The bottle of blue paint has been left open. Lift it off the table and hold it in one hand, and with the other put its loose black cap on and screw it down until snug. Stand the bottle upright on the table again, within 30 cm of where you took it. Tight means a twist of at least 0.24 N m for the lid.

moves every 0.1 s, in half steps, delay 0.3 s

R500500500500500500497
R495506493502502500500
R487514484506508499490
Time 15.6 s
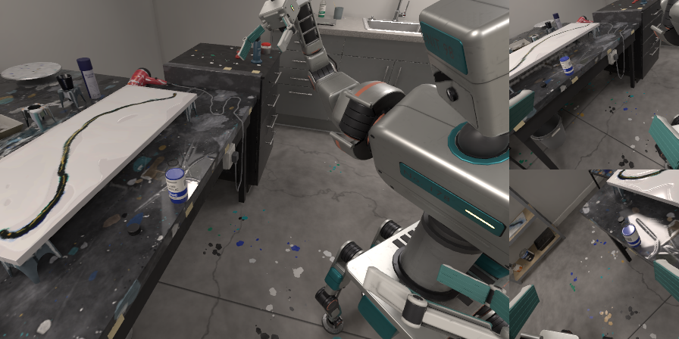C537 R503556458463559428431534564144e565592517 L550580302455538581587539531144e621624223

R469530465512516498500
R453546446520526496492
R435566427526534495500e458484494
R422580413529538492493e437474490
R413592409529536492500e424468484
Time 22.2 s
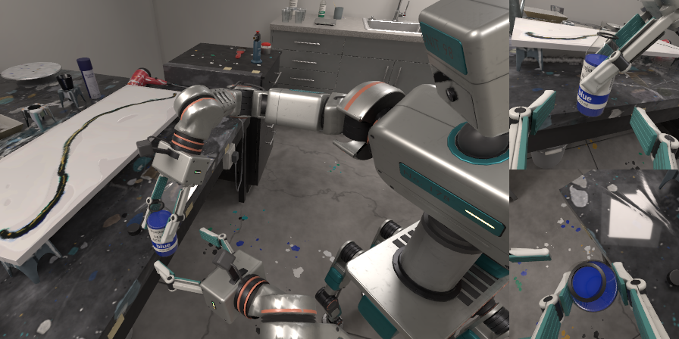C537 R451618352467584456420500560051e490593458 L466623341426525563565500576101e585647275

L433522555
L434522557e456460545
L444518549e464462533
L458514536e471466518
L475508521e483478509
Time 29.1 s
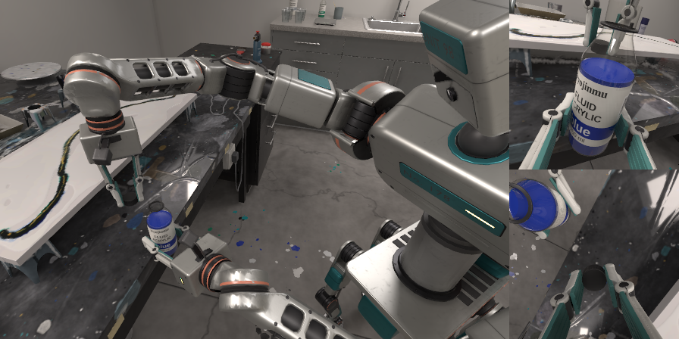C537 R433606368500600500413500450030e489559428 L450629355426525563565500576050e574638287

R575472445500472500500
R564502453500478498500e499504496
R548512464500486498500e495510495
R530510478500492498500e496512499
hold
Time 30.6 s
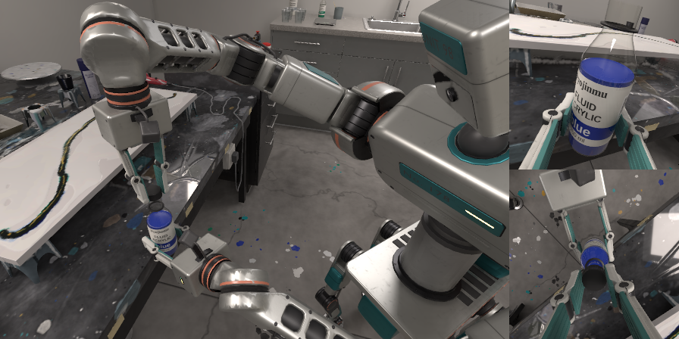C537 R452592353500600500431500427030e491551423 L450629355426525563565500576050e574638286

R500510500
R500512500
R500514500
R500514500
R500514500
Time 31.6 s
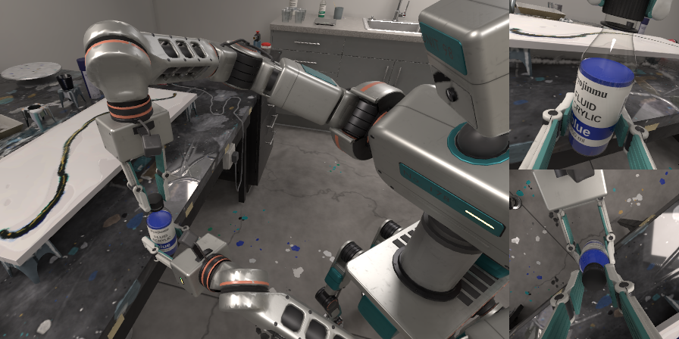C537 R452597353500600500431500427030e490554425 L450629355426525563565500576050e574638286

R500502500500534500500
R500500500500562500500
R500500500500586500500
R500500500500602500500
R500502500500610500500
R498502500500612500500
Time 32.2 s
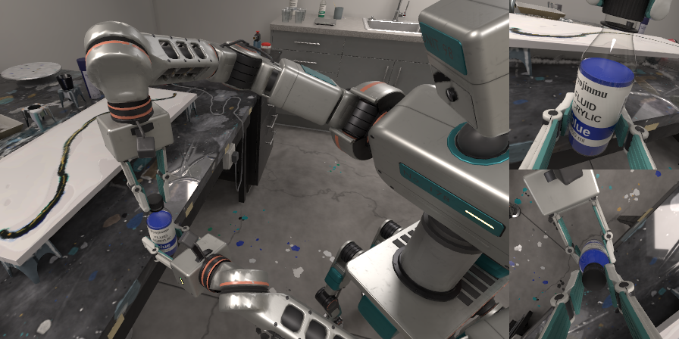C537 R452597353500600500418500443030e490555424 L450629355426525563565500576050e574638286

R498502500500612500500
R498500500500612500500
R500502500500614500500
R500502500500614500500
R500502500500614500500
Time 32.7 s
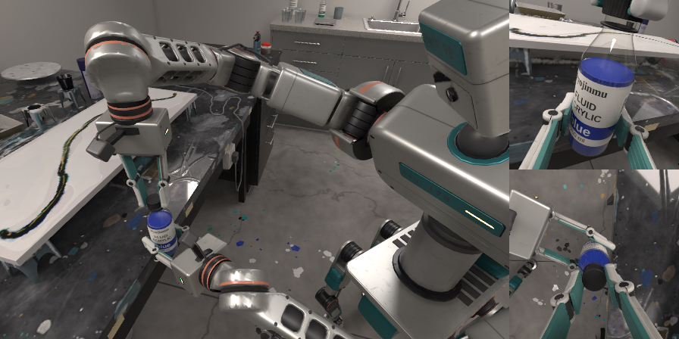C537 R452597353500600500401500517030e489558424 L450629355426525563565500576050e574638287

R500502502500614500500
R500502502500612500500
R500502502500612500500
R500504502500612500500
R500504502500614500500
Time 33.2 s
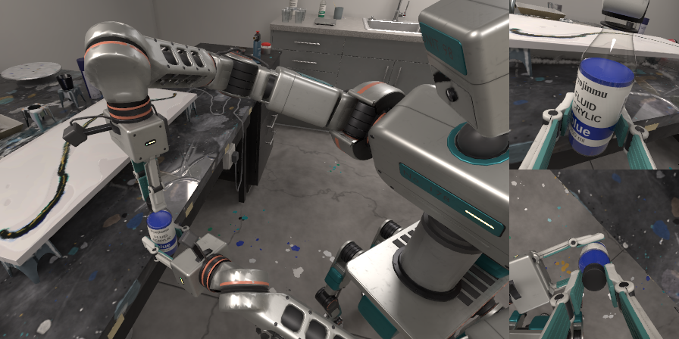C537 R451597353500600500443500583030e488561423 L450629355426525563565500576050e574638286

R500504502500614498500
R500504502500614498500
R502504502500614500500
R502502500500614500500
R502502500500612500500
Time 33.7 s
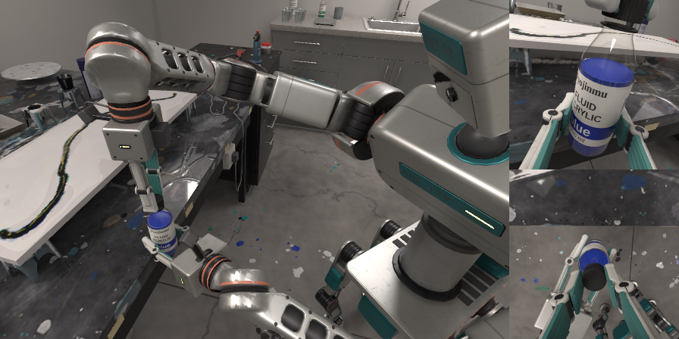C537 R451597353500600500520500598030e487564423 L450629355426525563565500576050e574638286

R502504500500612498500
R502504500500612500500
R502502500500614500500
R502502500500614500500
R502502500500614500500
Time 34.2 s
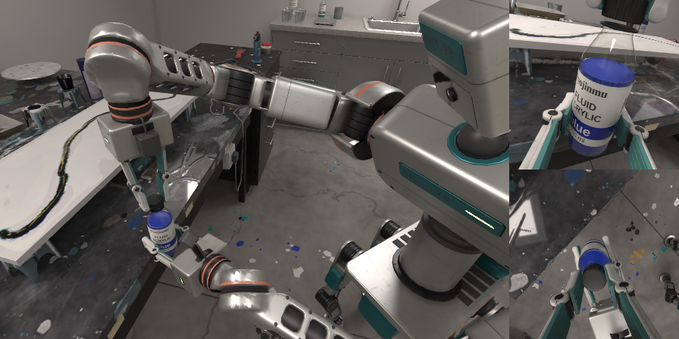C537 R452598354500600500584500554030e486568422 L450629355426525563565500576050e574638286

R502502500500612500500
R502502500500606500500
R502502500500592500500
R502500500500576500500
R502500500500558500500
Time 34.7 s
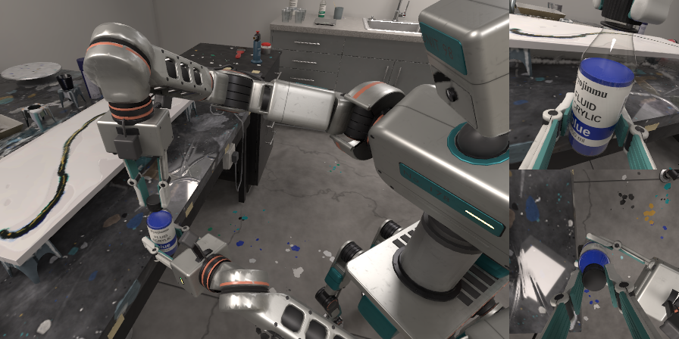C537 R452598354500600500597500478030e486571421 L450629355426524563565500576050e574638287

R500500500500542500500
R500502500500526500500
hold
R500500500
hold
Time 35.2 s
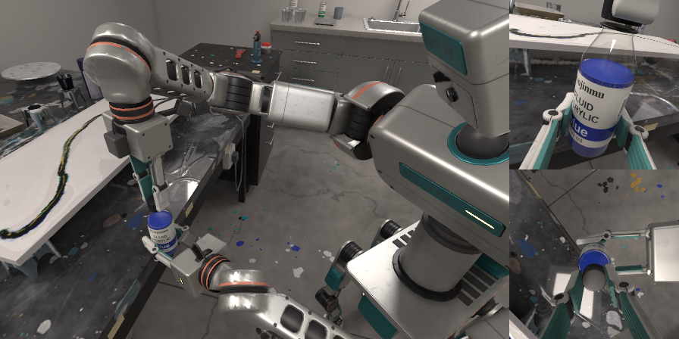C537 R452598353500600500578500437030e485571420 L450629355427525564566500575049e574638286

hold
L500498500500498500540
L500500500500498500540
L500498500500498500540
L500502500500498500535
L500502500
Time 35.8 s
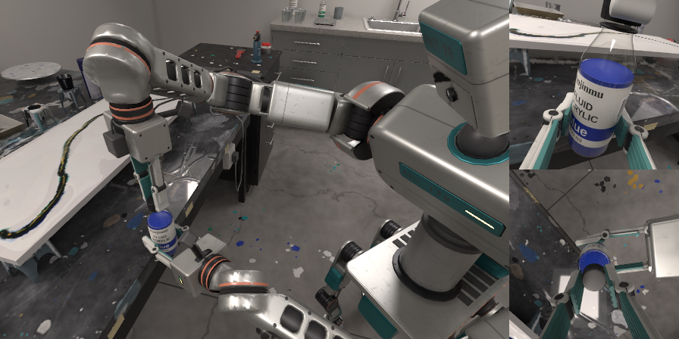C537 R452598353500600500576500435030e485571420 L450629355427524564566500575052e574638286

hold
hold
hold
L505498495
L516494487
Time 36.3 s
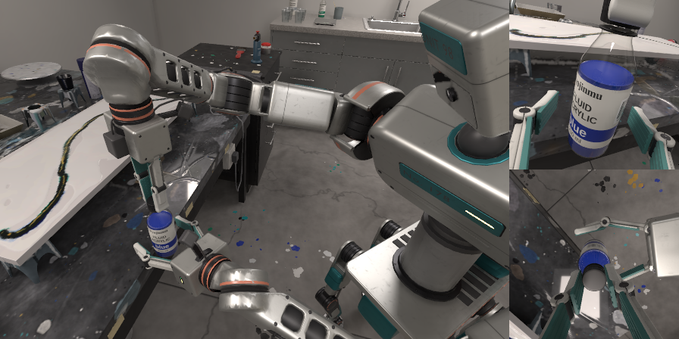C537 R452598353500600500575500434030e485571420 L450629355426524563565500576095e574638287

R497498507 L532490474
R490500520 L551484456
R478504543500498500500e502492540 L566478443
R460508571500496500500e501484561 L576476437
R447510598e505478582 L574476439
R434512623498496500500e510472598 L560482452
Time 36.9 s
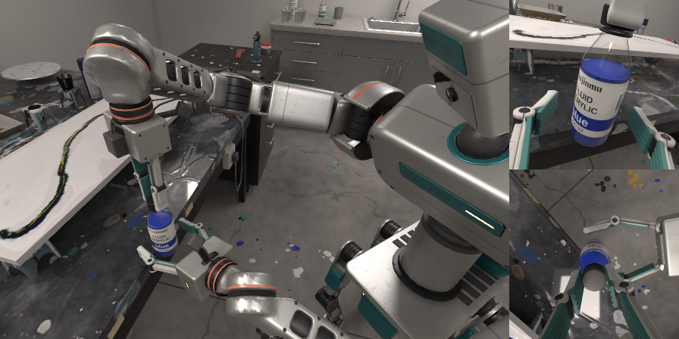C537 R451598355500600500575500434030e485571423 L455627350426524563565500576095e578642279

R428516634498494500500e515472599 L540486466
R428518634e517472588 L523490483
R440526615500496500500e516488572
R456540582
R472546548 L500500498
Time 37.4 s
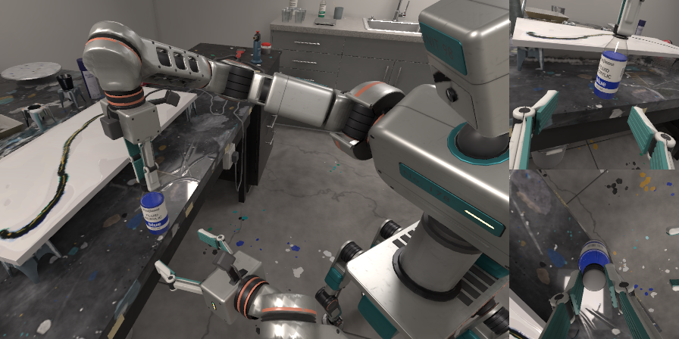C537 R439601377500600500577500437030e488566441 L467623340426524563565500576095e586645269

R488546523 L500498498
R496536509
R498522502500498500500
R500510500500498500530
hold
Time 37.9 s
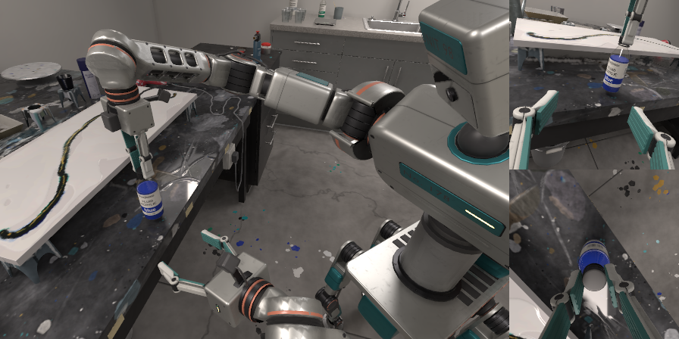C537 R432609391500600500578500438030e488569448 L468623339426524563565500576095e586645269

hold
hold
hold
hold
R500492500498500502500
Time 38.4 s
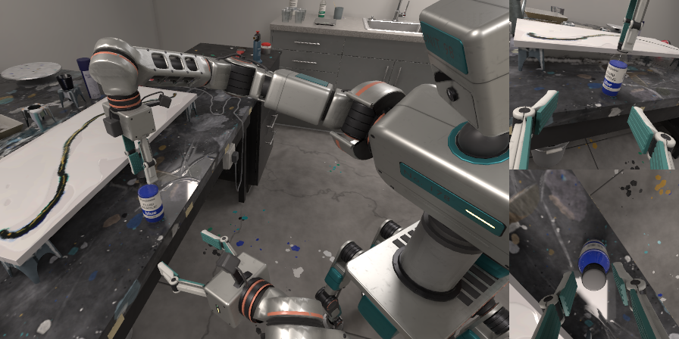C537 R432611391500600500579500438060e488570449 L468623339426524563565500576095e586645269

R500478500498500509500
R506458501497500517500
R519434505495500529500
R538420507493500540500
R561420511492500544500
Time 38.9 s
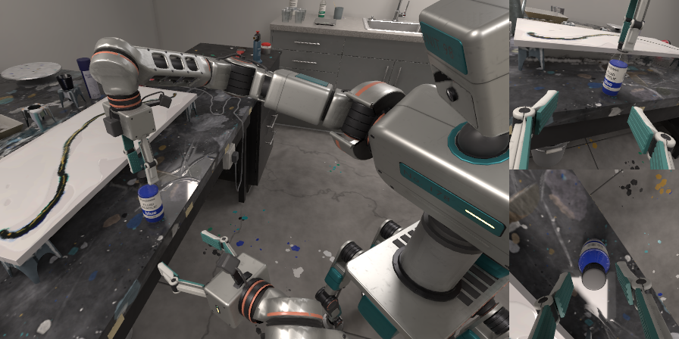C537 R432610391498600499579502438060e489570450 L468623339426524563565500576095e586645269

R570432513492500542500
R563450512492500534500
R545468510494500523500
hold
R511492502
